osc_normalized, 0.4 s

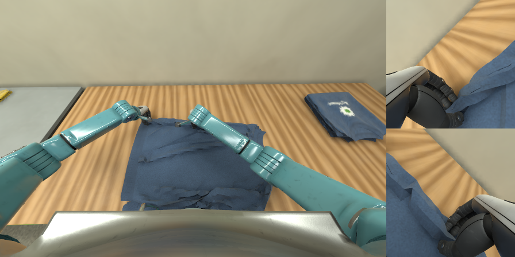R 546 -4 21, 0 1 -100, 100 2 0, 18, tips 16 32 123, 21 64 124, 4 66 124. L 572 253 19, 0 0 -100, -100 -2 0, 19, tips 16 -31 123, 21 -65 125, 4 -65 125. Base. Head 0 55. Camera 129 0 585, 57 0 -82, 0 -100 0

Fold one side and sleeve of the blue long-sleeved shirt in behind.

[0.000, 0.000, 0.000, 0.000, 0.000, 0.000, 0.89, 0.006, 0.068, -0.014, -0.002, -0.048, -0.009, 0.000, -0.036, -0.013, 0.000, 0.000, 0.000, 0.000, 0.000, 0.000, 0.49, 0.000, 0.000, 0.000, 0.000, 0.000, 0.000, 0.000, 0.000, 0.000, 0.000, 0.000, 0.000, 0.000, 0.000]
